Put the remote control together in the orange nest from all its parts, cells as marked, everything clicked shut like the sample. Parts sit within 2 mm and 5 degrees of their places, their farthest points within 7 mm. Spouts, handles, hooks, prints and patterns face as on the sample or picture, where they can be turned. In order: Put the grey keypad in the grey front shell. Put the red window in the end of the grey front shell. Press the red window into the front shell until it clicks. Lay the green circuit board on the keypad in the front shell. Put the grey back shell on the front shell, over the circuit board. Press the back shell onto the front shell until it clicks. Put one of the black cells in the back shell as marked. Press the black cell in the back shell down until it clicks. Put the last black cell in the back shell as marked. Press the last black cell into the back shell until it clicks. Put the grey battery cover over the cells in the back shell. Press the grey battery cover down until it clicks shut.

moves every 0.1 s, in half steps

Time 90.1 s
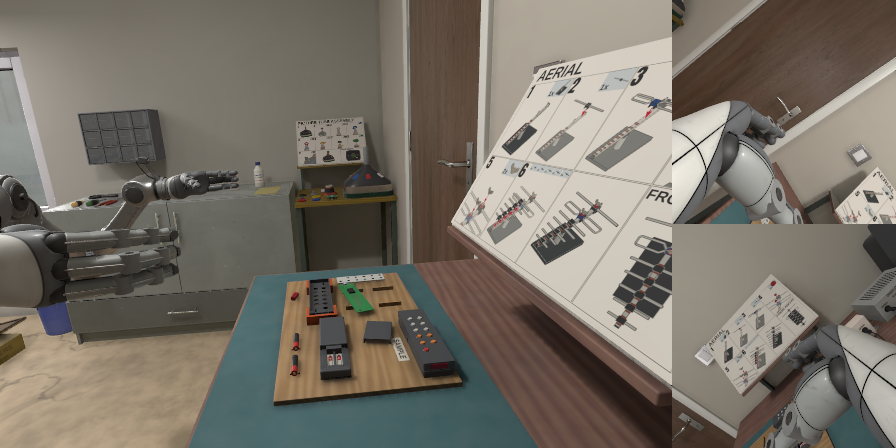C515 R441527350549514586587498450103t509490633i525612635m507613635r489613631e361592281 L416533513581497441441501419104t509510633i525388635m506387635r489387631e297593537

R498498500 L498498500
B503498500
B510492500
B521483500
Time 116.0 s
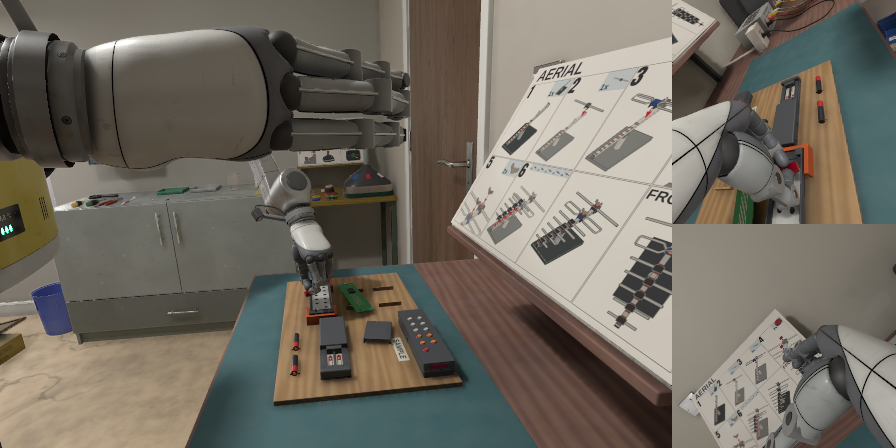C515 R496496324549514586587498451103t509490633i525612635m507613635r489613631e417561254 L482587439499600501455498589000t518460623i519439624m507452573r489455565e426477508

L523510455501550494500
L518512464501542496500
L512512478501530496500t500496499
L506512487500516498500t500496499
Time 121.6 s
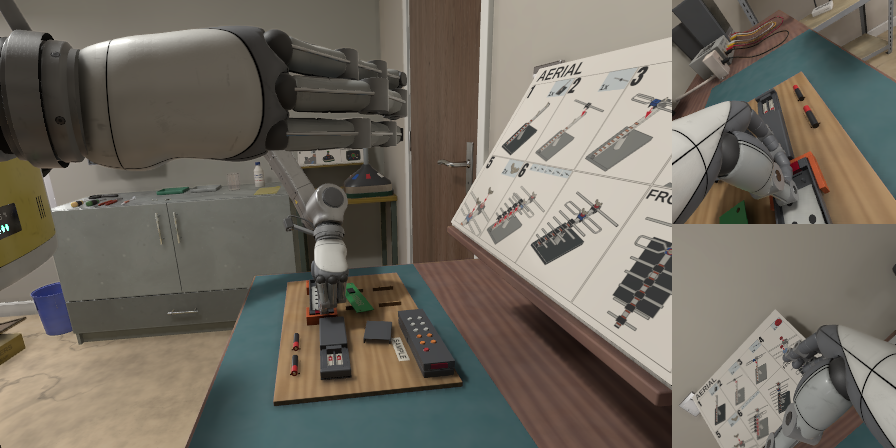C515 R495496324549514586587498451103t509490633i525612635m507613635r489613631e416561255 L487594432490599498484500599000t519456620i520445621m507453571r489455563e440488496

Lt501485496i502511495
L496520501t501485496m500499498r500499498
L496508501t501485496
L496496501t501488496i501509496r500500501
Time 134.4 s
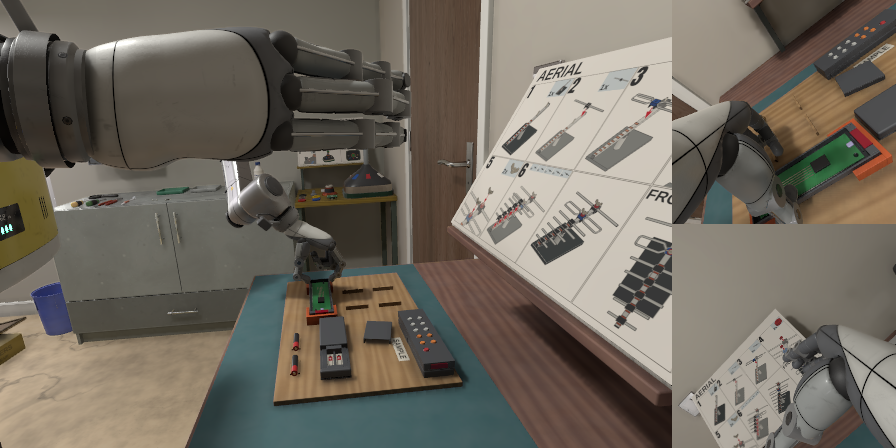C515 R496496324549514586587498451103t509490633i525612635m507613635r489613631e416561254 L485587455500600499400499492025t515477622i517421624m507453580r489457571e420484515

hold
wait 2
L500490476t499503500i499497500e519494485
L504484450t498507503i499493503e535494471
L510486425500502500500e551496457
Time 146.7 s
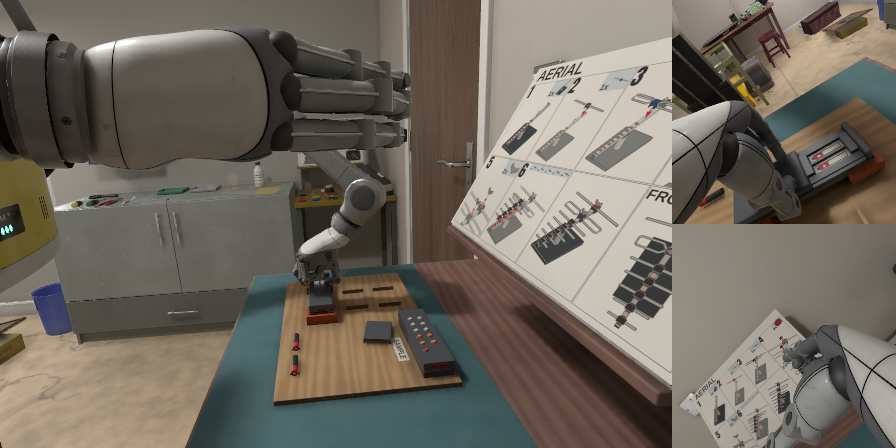C515 R496496324549514586587499451103t509490633i525612635m507613635r489613631e417561254 L485589451499599511600500507011t517468622i518431623m507453580r489456572e451489476

L496514501
L496516501
L498520502
L498522502t500498501i500500501m500500499r500500499
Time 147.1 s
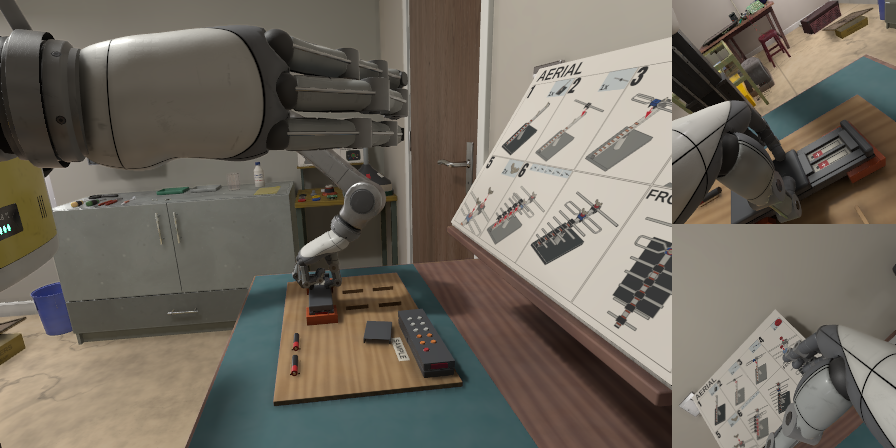C515 R495496324549514586587498451103t509490633i525612635m507613635r489613631e417561254 L484590451499599511600500507012t517469621i518431622m507453581r489456572e452491476

L497528504t500494500i500504500m500500497r500500497
L497530504t501489498i501509498m500500496
L497530504t501486498i502513497r500500497
L495528503t501487498m500500497r500500497
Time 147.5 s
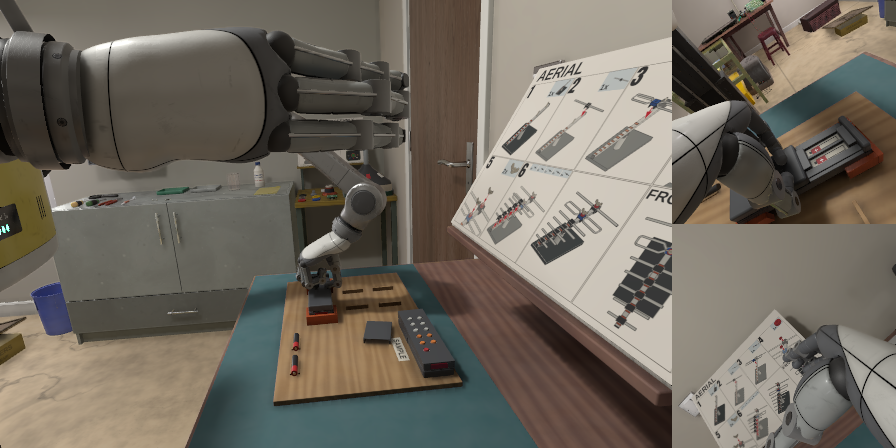C515 R496496324549514586587499451103t509490633i525612635m507613635r489613631e417561255 L486591451501599511600499507001t518464618i520440619m507453577r489456568e452492475

L491524503t500491500i500504500m500500497r500500497
L485510504t499496502i499497502m500500497r500500497
L485494504t499499503i499494503m500500497r500500497
L489484504t499502503i499492503m500500497r500499497
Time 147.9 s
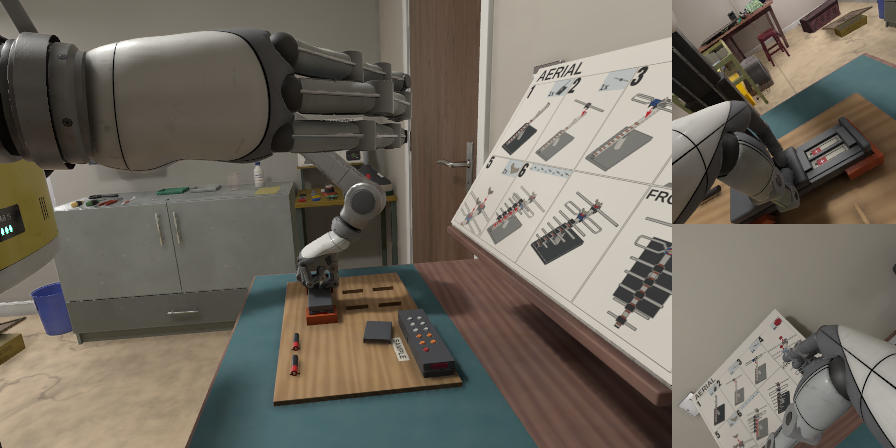C515 R496496324549514586587498451103t509490633i525612635m507613635r489613631e417561254 L485590451500599511600499507000t518461620i519438621m507453573r489456564e452491476

L494478501t499504502i499494502m500500497
L497472493t499507502i499493503m499500507r500501506
L498472490i499495502m500501508r500502507
L497480491t499504501m500500508r500501506
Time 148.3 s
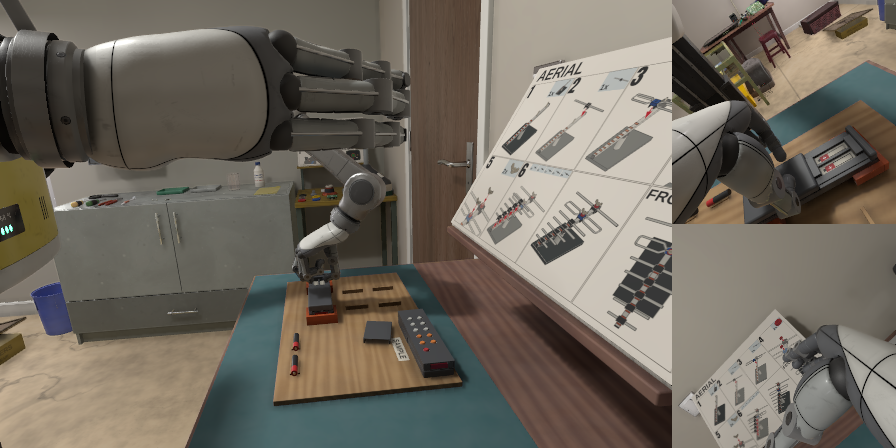C515 R496496324549514586587498451103t509490633i525612635m507613635r489613631e417561254 L485585449500599511600500507009t517467622i518431623m507453578r489457569e451487476

L499488496m500500502r500499503
Lm500499501r500499502
hold
Lm500500501
hold
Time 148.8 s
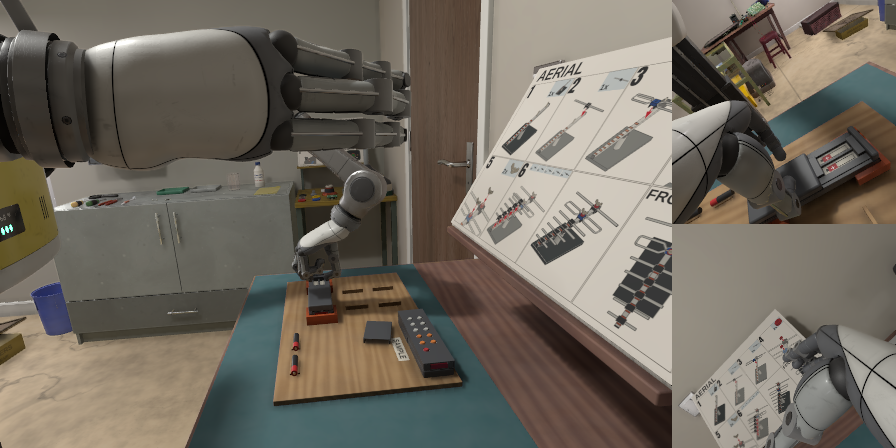C515 R496496324549514586587498451103t509490633i525612635m507613635r489613631e417561254 L485584449499599511600500507011t517468622i518430623m507453580r489456571e451486476

L494498497t500498500i500501500
L491498480500498500500t500499500
L486500459t501494498i501506498m500500498r500500498
L481500438500496500500t500498500i500502500m499500500r499500500
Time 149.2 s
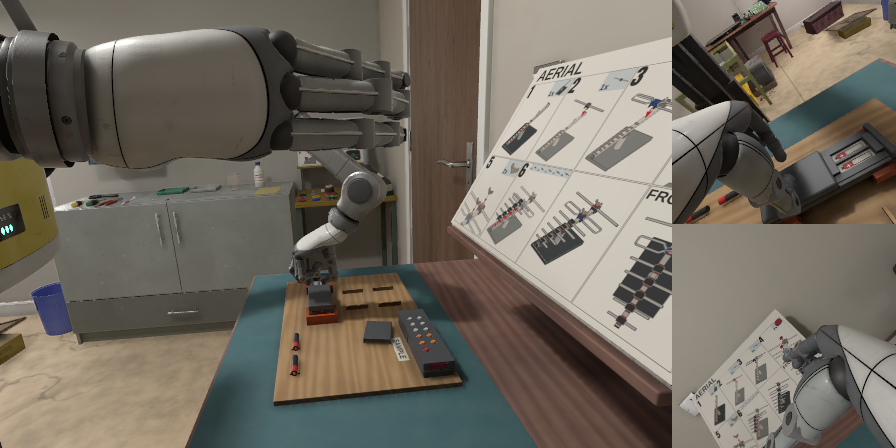C515 R496496324549514586587498451103t509490633i525612635m507613635r489613631e417561254 L483584443499599511600500508006t517465621i519433623m507453579r489456571e452486474

L479500424500494500500t500496499i500503499r500500499
L478500420500494500500t500492498i501507497m500500497r500500498e515500458
L476500419500496500500t500499500i500501500m500500501r500500501
L476502419500496500500t499503501i499498501
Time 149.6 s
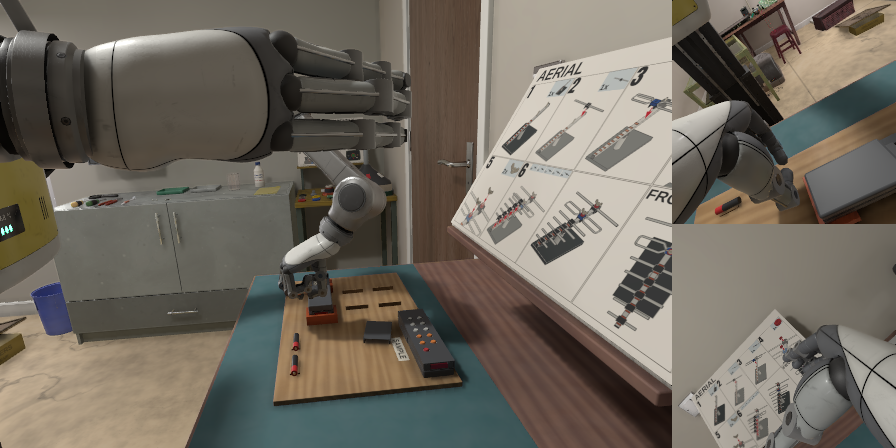C515 R496496324549514586587499451103t509490633i525612635m507613635r489613631e417561254 L479584424499599512599500512000t518461621i519436622m507454579r489456570e455486466

L476504421498494500500m500500502r500500502
L478506432m500499501
L483508443498496500500i500500501
L488510462
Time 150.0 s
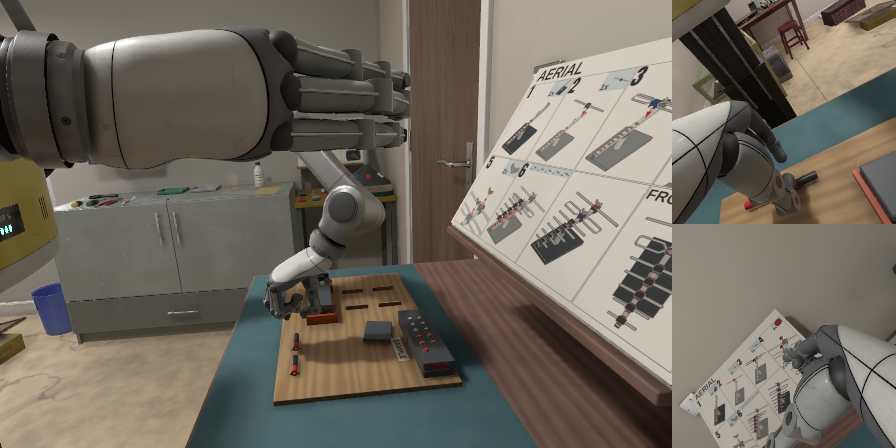C515 R496496324549514586587499451103t509490633i525612635m507613635r489613631e417561254 L475586410498599511599500515006t517465622i518433624m507453580r489456572e457488458

L493508481
L495504493
hold
hold
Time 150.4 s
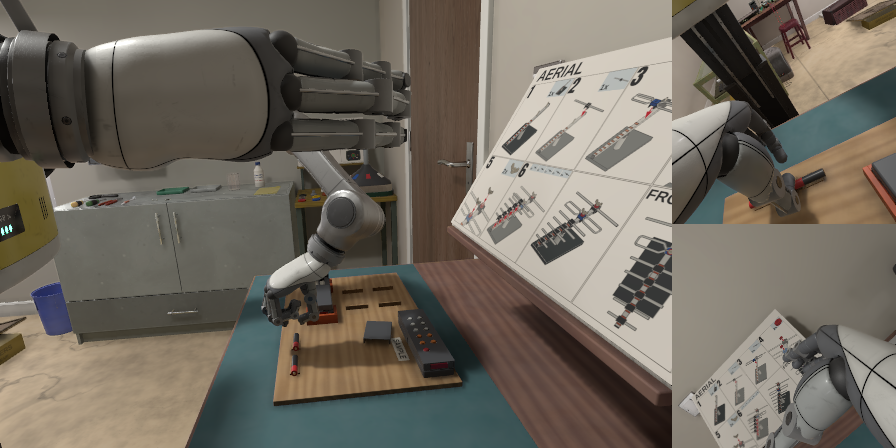C515 R496496324549514586587498451103t509490633i525612635m507613635r489613631e417561254 L475587408498599511599500515006t517465622i518433624m507453580r489456572e458490456

hold
L496516510
L498532516
L498538516
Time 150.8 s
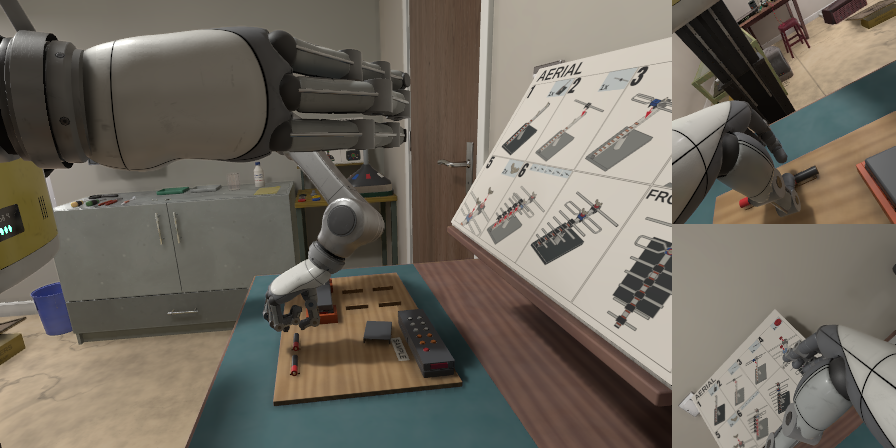C515 R496496324549514586587499451103t509490633i525612635m507613635r489613631e417561254 L475592410498599511599500515006t517465622i518433624m507453580r489456572e458492457

L496536510
L495530505
L496522501
L498512502
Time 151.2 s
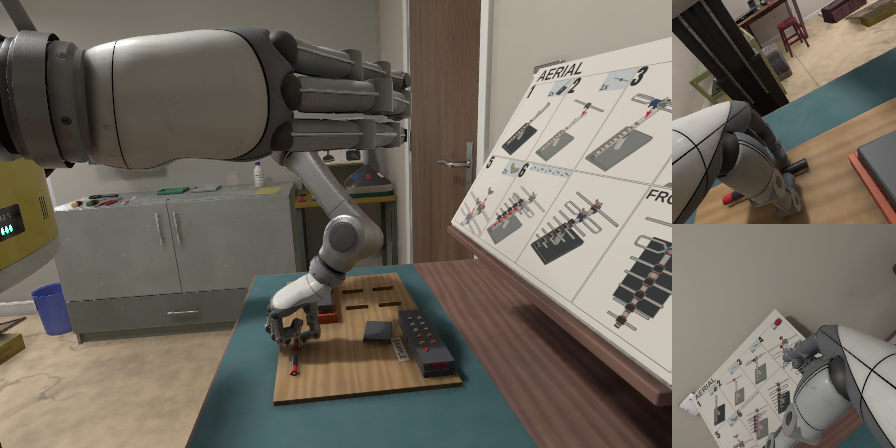C515 R496496324549514586587499451103t509490633i525612635m507613635r489613631e417561254 L475598410498599511599500515006t517465622i518433624m507453580r489456572e458498456

L498504502
L498500502
Lt500499500i500502499
Lt501496501i501506500
Lt501496500
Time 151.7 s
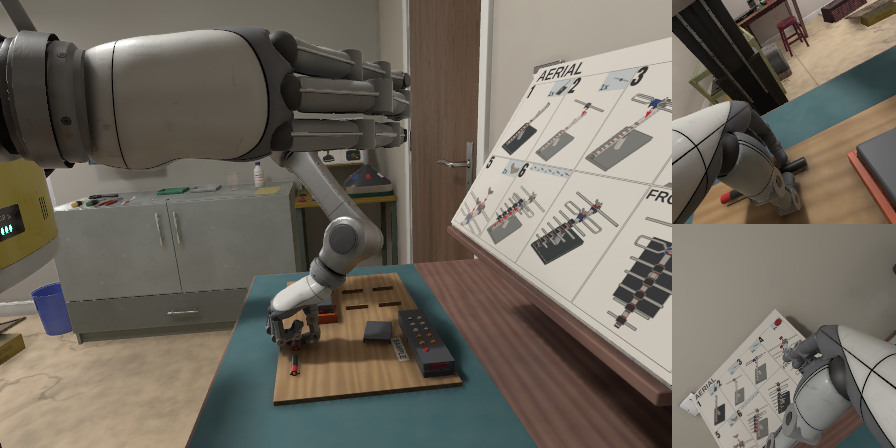C515 R496496324549514586587499451103t509490633i525612635m507613635r489613631e417561254 L475599411498599511599500515003t517463623i519436624m507453580r489456572e458498456

Lt501495500
Lt501494500i500500499
hold
Lt500499500i500503499
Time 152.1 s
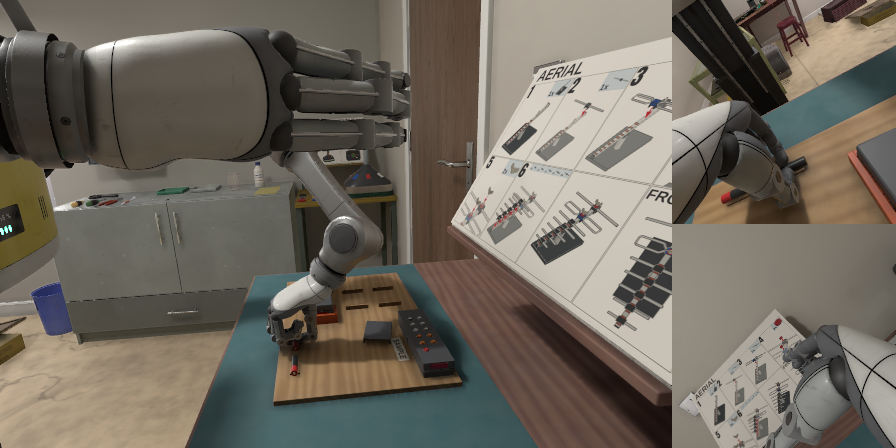C515 R496496324549514586587499451103t509490633i525612635m507613635r489613631e417561254 L475598411498599511599500515000t518458623i519436624m507453581r489456572e458498456

Lt500498498i500506498m500500498r500500499
Lt500497498i500507498m500500496r500500497
hold
Lt501494498i501505498m500500497r500500497
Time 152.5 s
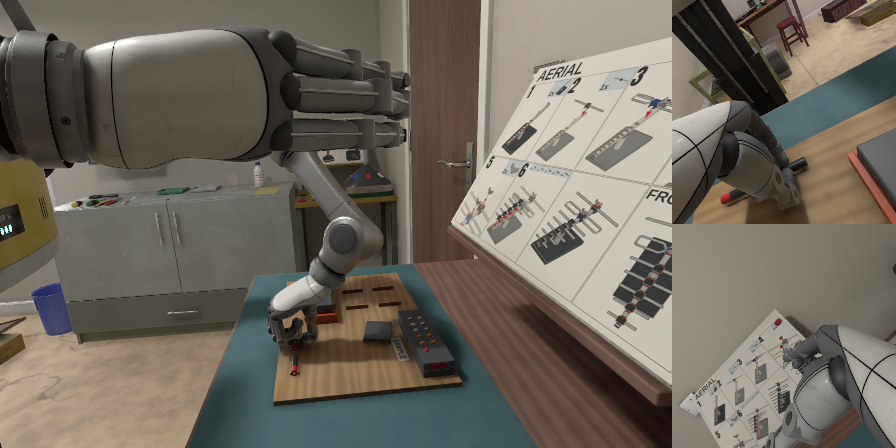C515 R496496324549514586587498451103t509490633i525612635m507613635r489613631e417561254 L475598411498599511599500515000t518459622i519439624m507453577r489456569e458498456

L498496502t501493497i501506497m500500497r500500497
L498488502t501492497i501507497m500500497r500500497
L498472502t501491497m500500497r500500497
L498458502t501491497m500500497r500499497
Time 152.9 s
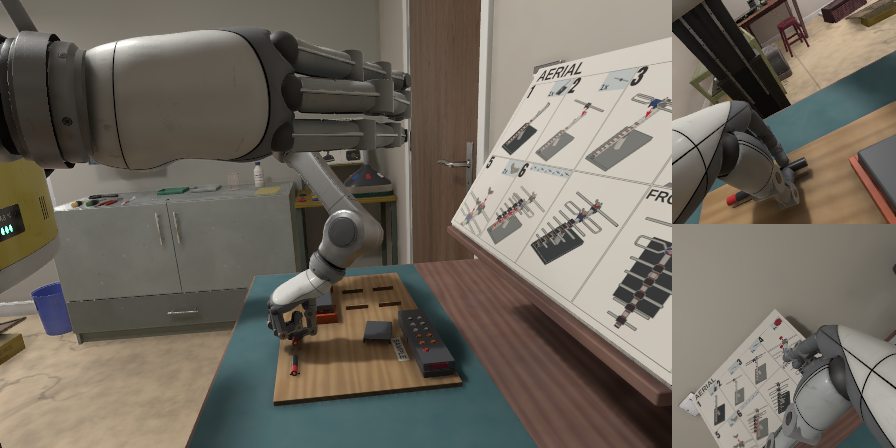C515 R496496324549514586587499451103t509490633i525612635m507613635r489613631e417561254 L475595411498599511599500515000t518459622i519439624m507453573r489456565e458496457

L496456501
L496460501t501492497i502508496m500500497r500499497
L498472502
L498486502t501492497m500500497r500499498
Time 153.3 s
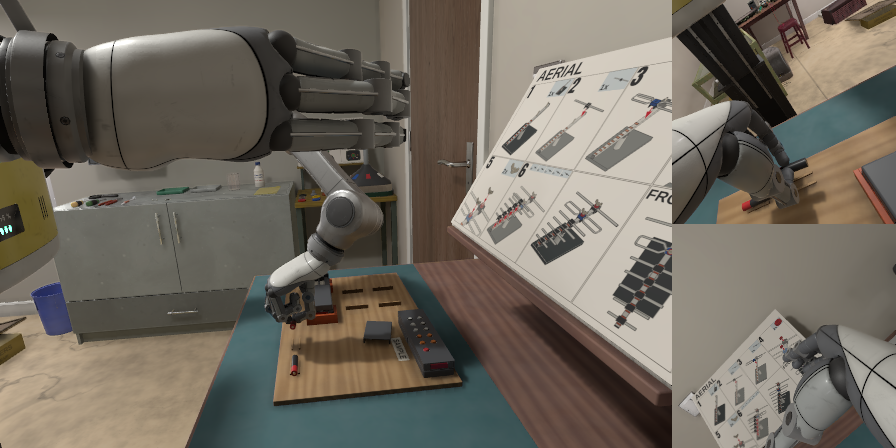C515 R496496324549514586587498451103t509490633i525612635m507613635r489613631e417561254 L475588411498599511599500515000t518459623i520439624m507453570r489455562e457490459

hold
Lt501492497m500499498r500499499
L498498502
hold
L497496504
L501492522
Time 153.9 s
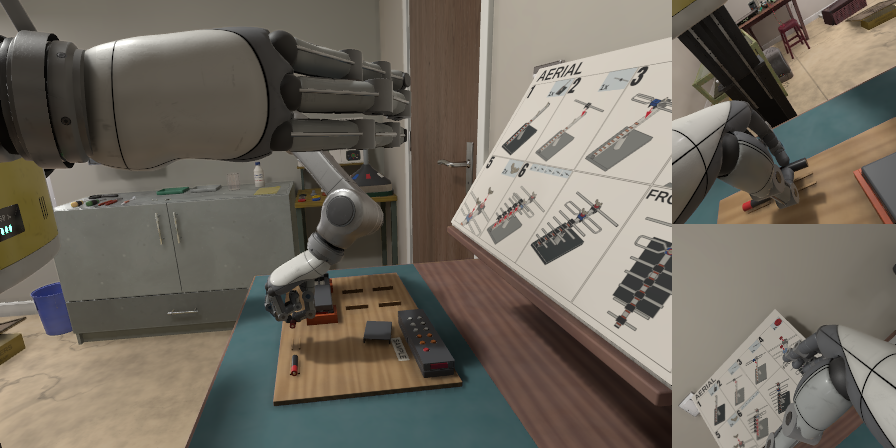C515 R496496324549514586587499451103t509490633i525612635m507613635r489613631e417561254 L475587411498599511599500515000t518459623i520439624m507452568r489454561e457490459

L503486543e495488521
L508486568498498500500e488482541
L509488582496498499500
L511492589
